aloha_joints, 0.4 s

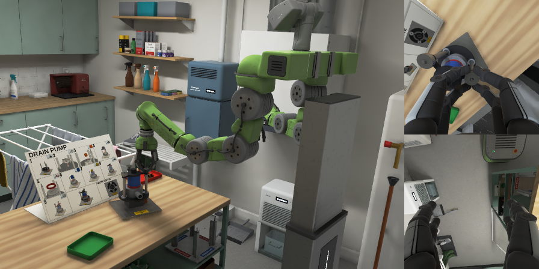R joints 27 -13 92 33 122 146 5, 465 -394 210, 0 0 -100, 0 100 0, 126, tips 18 -74 147, 18 74 147, -18 74 147, -18 -74 147. L joints 8 11 51 54 113 156 147, 565 263 180, 0 0 -100, -74 -67 0, 4, tips 18 9 147, 18 -10 147, -18 -8 147, -18 9 147. Torso joints 839. Base. Camera -624 1213 759, 65 -71 -26, -73 -68 5
[0.135, 0.190, 0.889, 0.944, 1.967, 2.729, 2.563, 0.03, 0.018, 0.009, 0.147, 0.018, -0.010, 0.147, -0.018, -0.008, 0.147, -0.018, 0.009, 0.147, 0.474, -0.234, 1.605, 0.577, 2.126, 2.542, 0.081, 1.00, 0.018, -0.074, 0.147, 0.018, 0.074, 0.147, -0.018, 0.074, 0.147, -0.018, -0.074, 0.147, 0.839, 0.000, 0.000, 0.000]

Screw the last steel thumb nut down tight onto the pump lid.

[0.133, 0.152, 0.994, 0.843, 2.045, 2.636, 2.033, 0.00, 0.019, 0.000, 0.142, 0.018, 0.004, 0.140, -0.018, 0.006, 0.140, -0.018, -0.005, 0.140, 0.474, -0.235, 1.606, 0.578, 2.126, 2.542, 0.080, 1.00, 0.018, -0.074, 0.147, 0.018, 0.074, 0.147, -0.018, 0.074, 0.147, -0.018, -0.074, 0.147, 0.839, 0.000, 0.000, 0.000]
